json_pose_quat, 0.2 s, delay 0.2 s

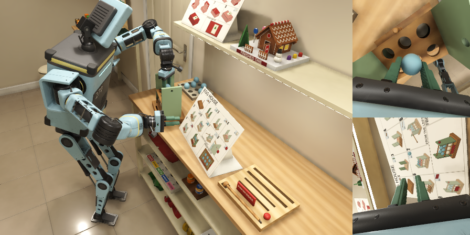R 547 -121 164, 96 29 -4, -4 0 -100, 20. L 440 168 200, 0 0 -100, -39 -92 0, 42. Base. Camera 693 -1254 999, -11 81 -58, 99 14 1
{"right": {"position": [0.547, -0.121, 0.164], "rotation": [0.558, -0.578, 0.432, -0.410], "gripper": 0.020}, "left": {"position": [0.440, 0.168, 0.200], "rotation": [0.000, -0.980, 0.197, -0.002], "gripper": 0.042}, "base": [0.000, 0.000, 0.000]}

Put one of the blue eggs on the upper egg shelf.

{"right": {"position": [0.548, -0.121, 0.164], "rotation": [0.557, -0.578, 0.432, -0.410], "gripper": 0.019}, "left": {"position": [0.419, 0.160, 0.166], "rotation": [-0.002, -0.980, 0.199, 0.001], "gripper": 0.038}}
